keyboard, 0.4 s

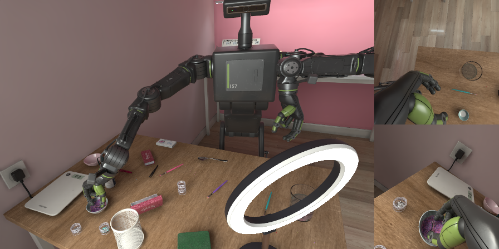R -378 590 594, -5 99 -15, -95 0 32, 14, tips 15 26 125, 15 67 125, 6 44 74, -10 40 66, -22 39 60. L 293 395 670, -56 77 -32, -78 -62 -13, 47, tips 15 -16 124, 24 -77 125, 6 -78 125, -10 -40 66, -21 -39 59. Base. Camera 621, -4 45 89, 100 8 0

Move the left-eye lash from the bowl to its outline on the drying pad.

R> f3 s1 x1 L> x1
